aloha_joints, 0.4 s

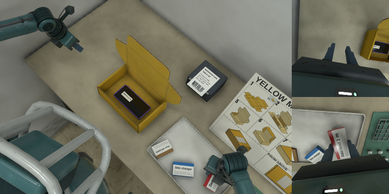R joints 70 84 -84 121 -99 80 -137, 343 -370 39, -1 0 -100, -8 -100 0, 43. L joints 115 60 -121 97 100 -60 15, 529 308 140, 30 -18 -94, -32 -94 8, 34. Torso joints 398. Base. Camera 63 -200 1072, 39 17 -91, 46 -89 3
[2.000, 1.051, -2.104, 1.697, 1.749, -1.041, 0.264, 0.31, 1.219, 1.463, -1.465, 2.113, -1.725, 1.389, -2.396, 0.39, 0.398, 0.000, 0.000, 0.000]

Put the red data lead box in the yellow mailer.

[1.999, 1.050, -2.104, 1.696, 1.750, -1.041, 0.263, 0.31, 1.411, 1.294, -1.453, 2.151, -1.621, 1.568, -2.167, 0.30, 0.398, 0.000, 0.000, 0.000]
